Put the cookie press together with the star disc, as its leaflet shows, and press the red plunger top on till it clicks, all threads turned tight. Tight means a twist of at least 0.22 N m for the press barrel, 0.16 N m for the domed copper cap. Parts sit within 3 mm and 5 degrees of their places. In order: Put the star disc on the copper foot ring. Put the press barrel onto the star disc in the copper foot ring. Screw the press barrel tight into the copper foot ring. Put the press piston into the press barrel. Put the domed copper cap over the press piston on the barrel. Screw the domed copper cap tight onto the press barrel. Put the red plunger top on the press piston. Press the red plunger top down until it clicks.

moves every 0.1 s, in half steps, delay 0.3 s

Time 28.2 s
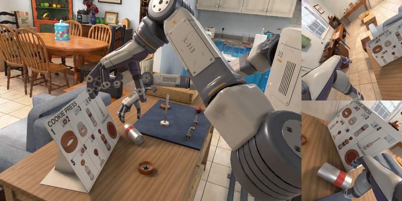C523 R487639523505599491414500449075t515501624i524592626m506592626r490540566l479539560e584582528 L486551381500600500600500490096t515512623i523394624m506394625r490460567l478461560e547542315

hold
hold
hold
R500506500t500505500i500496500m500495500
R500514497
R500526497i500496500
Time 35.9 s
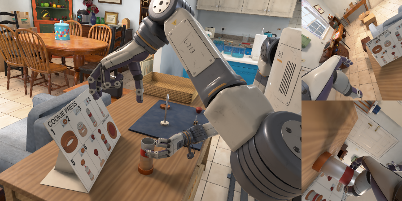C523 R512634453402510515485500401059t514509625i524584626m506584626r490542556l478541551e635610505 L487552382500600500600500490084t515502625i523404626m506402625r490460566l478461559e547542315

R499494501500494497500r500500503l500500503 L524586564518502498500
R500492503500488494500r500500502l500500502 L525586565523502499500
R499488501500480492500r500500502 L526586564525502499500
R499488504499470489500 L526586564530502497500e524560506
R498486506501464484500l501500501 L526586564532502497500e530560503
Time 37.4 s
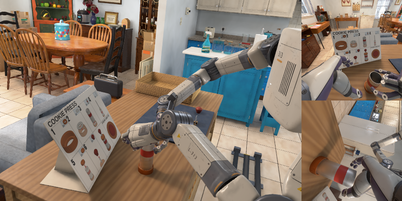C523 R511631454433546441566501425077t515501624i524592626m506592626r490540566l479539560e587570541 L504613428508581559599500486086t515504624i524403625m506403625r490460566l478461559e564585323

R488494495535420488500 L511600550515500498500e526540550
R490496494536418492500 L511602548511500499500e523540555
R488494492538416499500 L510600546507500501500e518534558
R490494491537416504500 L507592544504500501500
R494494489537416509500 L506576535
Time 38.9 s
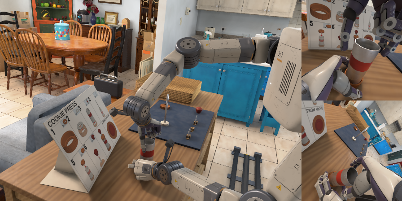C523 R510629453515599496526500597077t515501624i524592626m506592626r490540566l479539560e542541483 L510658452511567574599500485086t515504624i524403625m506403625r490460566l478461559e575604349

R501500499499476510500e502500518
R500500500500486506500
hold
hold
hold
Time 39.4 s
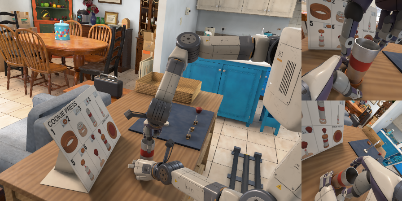C523 R510629453501600500490500599077t515501624i524592626m506592626r490540566l479539560e543537489 L510658452511567574599500485086t515504624i524403625m506403625r490460566l478461559e576604349

Rt500507500i500495500m500493500 Lt500492500i500507500m500507500
Rt500512500i500490500m500489500 Lt500488500i500512500m500512500
Rt500511500i500490500m500488500 L499500501t500488500i500512500m500512500
Rt500511500i500490500 Lt500489500i500512500m500512500
Rt500503500i500497500m500494500 Lt500496500i499502500m500502500
Rt500497500i500495500m500499500 Lt501482499i499507500m499507499r500499498l501499498
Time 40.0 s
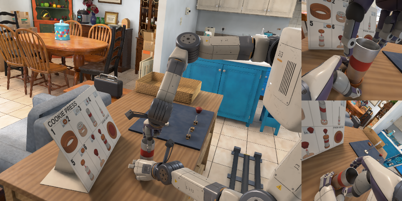C523 R510629453500600500489500599064t515507625i524587626m506586626r490540566l479539560e543537490 L510658452511567574599500485073t515497624i524410625m507409625r490460566l478461559e576604349

Rt500507499i500496499m500495498r500500499l500501499 Lt502468495i498514499m499512498r500500497
Rt501522496i499490498m500489497r500500497l500500498 Lt503464492i499517498m499516496r500500497l501500497
Rt502535492i498484497m499483495l501500497 Lt503463491i499520497m500518496r500500497l501500498
Rt503534491i498483497r500500497l501501497 Lm500519496r500500497l501500498
R500500500i499481497m500481495r500500497l501501497 Lr500500497l500500498
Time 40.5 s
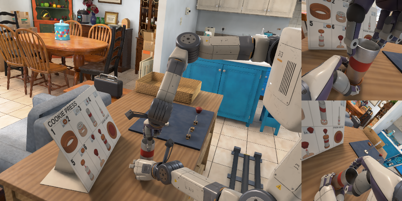C523 R510629453500600500489500599051t515512625i524578626m506579626r490540566l479539560e543537490 L510658452511567574599500485059t515490625i524416626m506415625r490460564l479460558e575604349

Rt503531493i499483497m500483496r500500497 Ll500500498
Rt502527494i499484497m500484496r500500497l500500498 Lt503465492m499518496r500499497l500500498
Rt501523496i498488498m500487497r500500497l500500498 Lt503467493i498518498m499517497l500499498
Rt501518498i499491499m500490498l500500498 Lt502468494i498517498m499516497r500499498l500499498
Rt501514498i499493499m500492498r500501498l500501498 Lt502470494m500515497r500499498
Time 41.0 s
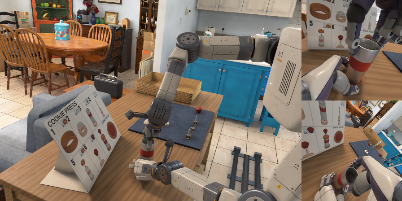C523 R510629453500600500489500599048t515515624i524578626m506577625r490540561l479540555e543537490 L510658452511567574599500485058t515489624i524416625m507416625r490460560l479460554e575604349

Rt501512498i499494499m500493498l500501498 Li499516498l500499499
Rr499501499 Lt502471495m500514498r500499499l500499499
R500500500500514500500t501517498i499492499m500491498r499501499l500501499 Lr500499499
R500500500499534501500t502523496i499489498m500489497 Lr500499499
R499500499499562501500t502526495i499487498m500487497r500501499
R497500500500588500500r500502499 Lt503470494r499499500
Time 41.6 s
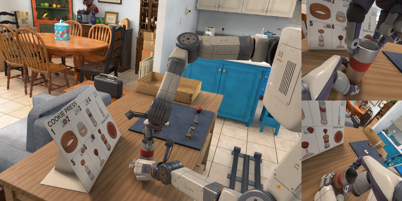C523 R510629453500600500489500599049t515513624i524578625m506577625r490541557l479541552e543537490 L510658452511567574599500485059t515490624i524416625m506416625r490458557l478459551e575604349

R499500499500604500500i499488498 Lt503469494i498517498m500515497
R500500500500608500500t503524496m499488497 Lt503468494m499516497
R500500500499608499500 Lt503466493i498518498
R499502501499608499500t503522496i499489498
R499502501499608501500t503521497i499490499m500489498
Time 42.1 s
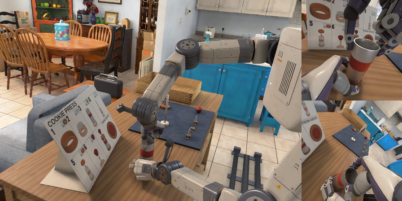C523 R510629453500600500546500589048t514514624i524577625m507577625r490543556l478542551e543544486 L510658452511567573599500485059t515490624i524416625m507416625r490457556l478458551e575603349

R499502501499610501500m500490498
R501500501500608500500t502520497
R500502503500610500500
R499502501499608501500t502519497i499490498
R499502501499610501500m500490498
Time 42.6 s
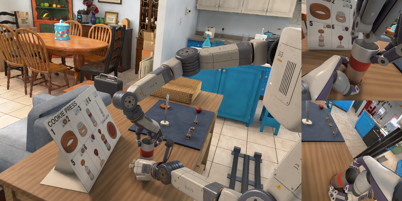C523 R510629453500600500599500514048t515514624i524578625m506577625r490543556l478542551e545552490 L510658452511567574599500485059t515489624i524416625m506416625r489457556l478458551e575603349

R501502501499608501500t501518498i499491499
R501500501499610501500
R501502501499608501500t502519497i498490499
R500502500499606501500
R500502500499592501500
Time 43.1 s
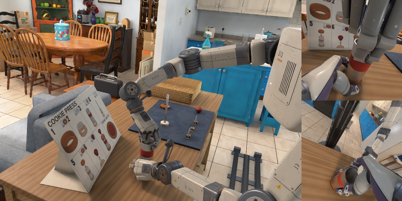C523 R510630453500600501568500427049t515514624i524578625m506577626r490543556l478542551e553555511 L510658452511567574599500485059t515489624i524416625m506416625r489457556l478458551e575604349

R503500500497568503500
R503500500497540503500
R501500499
hold
hold
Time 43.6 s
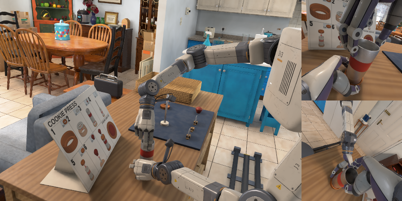C523 R510630454500600500492500400049t516514624i523578626m506577626r490543556l478542551e564552529 L510658452511567574599500485059t515489624i524416625m506416625r489457556l478458551e575604349

Rt501519497
R500500500500498500500t500509499i500495499m500495499
R500500500500494500500t500499500i500501500m500501500
R500500500500476500500t500498500i500503500m500503500
R500502500500456500500t500496500i500504500m500505500
R500502500501424499500t500492500i500509500m500510500r500498502l500499502
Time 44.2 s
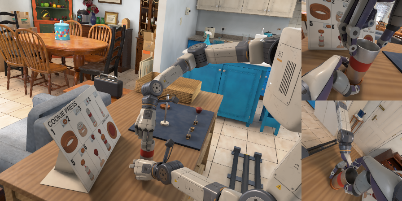C523 R510630453499600500486499401049t516513624i524578625m506577626r490543556l478542551e565552531 L510658452511567574599501485059t515489624i524416625m506416625r489457556l478458551e575604349

R500502500501400499500t499494500i500507500m500508500r500497504l501497503
R499498499500386500500t499498500m500504500r500498507l501498505
R499498499500384500500l500499503
R499498499501386501500r500500504l500500502 Lt503467494m500516497
R499500499503386500500l500500502
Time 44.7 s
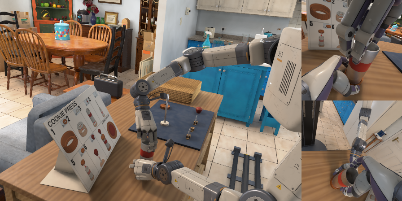C523 R510630454500600500543500410067t515505625i524587626m506588626r490541559l479539553e559555522 L510658452511567573599501485059t515489624i524416625m506416625r489457556l478458551e575604349

R500500500503386500500r500500502
R500498500503384500500r500500502l501500502
R500500500503382500500
R499500501504384501500l500500502
R499500501503382503500l500500501
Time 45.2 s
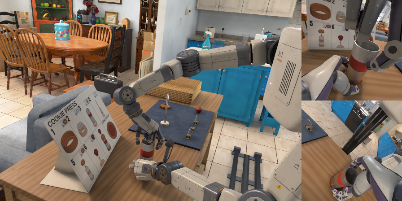C523 R510630453500600498599500488066t515506624i523588626m506588626r490540565l478539558e547554497 L510658452511567574599500485059t515490624i524416625m506416625r489457556l478458551e575604349

R499500501501384501500e488462484
R499500499501386501500
R499498501503386500500
R499500501503384500500
R500500503501386501500
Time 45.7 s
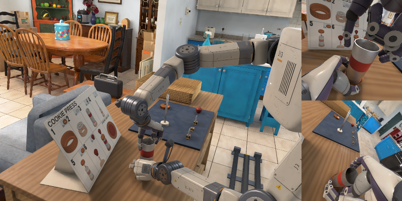C523 R510630453500600499562501578066t515506624i523588626m506588626r490540566l479539559e544548486 L510658452511567573599500485059t515490625i524416625m506416625r489457556l478458551e575604349

R503500500500386500500e507482555
R503500500500386500500e514496571
R500500500500386500500
R499498501500388500500
R499498499500386500500
